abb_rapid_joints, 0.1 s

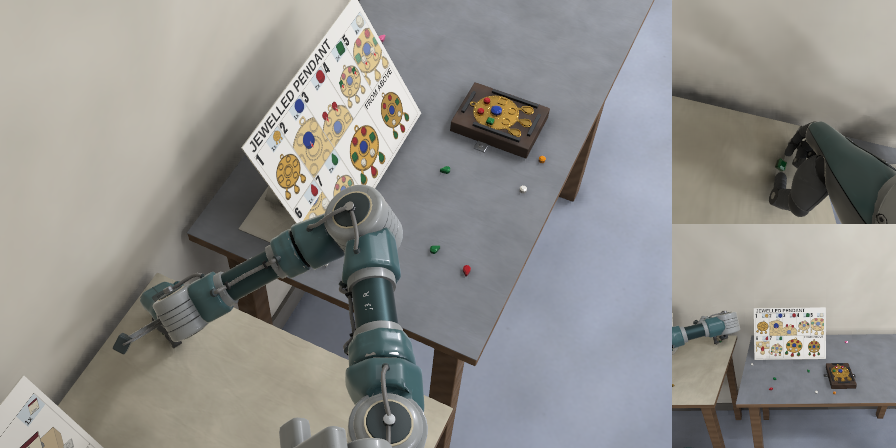R joints 93 78 -116 107 43 -65 92, 499 -435 1, -1 -1 -100, 70 -72 0, 15, tips 17 26 106, 17 68 108, 7 44 74, -10 40 66, -21 39 60. Torso joints 622. Base. Camera -2 304 1471, 14 -56 -81, -98 -19 -3
MoveAbsJ [93.4,78.2,-116.0,106.7,43.2,-64.5,92.2], vmax, fine, tool0;
g_MoveTo 14.8;
Set_thumb [17.4,25.9,106.5];
Set_index [17.2,67.7,107.8];
Set_middle [6.6,43.7,74.3];
Set_ring [-9.6,39.9,66.2];
Set_little [-21.1,38.6,60.0];
Set_torso [622.2];
Set_base [0.0,0.0,0.0];

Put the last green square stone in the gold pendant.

MoveAbsJ [92.7,77.9,-116.2,106.2,42.7,-63.6,92.6], vmax, fine, tool0;
Set_thumb [17.0,25.9,106.7];
Set_index [17.2,67.7,107.7];
Set_middle [6.6,43.7,74.0];
Set_little [-20.9,38.6,60.1];
Set_base [-0.1,0.0,0.0];
